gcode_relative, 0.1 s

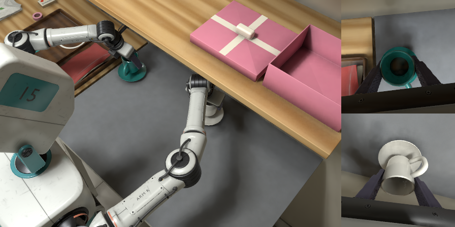R 704 -40 69, 41 13 -90, -30 95 1, 71. L 614 334 67, 38 6 -92, 17 -99 0, 70. Camera 79 -535 1140, 37 43 -82, 75 -66 -1

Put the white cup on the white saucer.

T1 G91 G1 X-0.2 Y-0.3 Z-4.4 A0.0 B0.0 C0.0 S61.0
T2 G91 G1 X0.1 Y0.1 Z-3.9 A0.0 B0.0 C0.0 S60.5
